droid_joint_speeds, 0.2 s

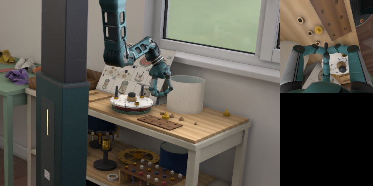R joints -27 5 95 -38 -87 -110, 418 101 894, -1 0 -100, -71 71 1, 7, tips 0 -11 136, 10 6 136, -10 6 136. Torso joints 818. Base. Camera -869 -1530 1449, 57 78 -25, 82 -57 6

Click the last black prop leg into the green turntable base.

[-0.70, -0.06, 0.21, -0.10, -0.55, 0.45, 1.00, 0.000, 0.000, 0.000, 0.000, 0.000, 0.000, 0.000, 0.000, 0.000, 0.000, 0.000, 0.000, 0.00]
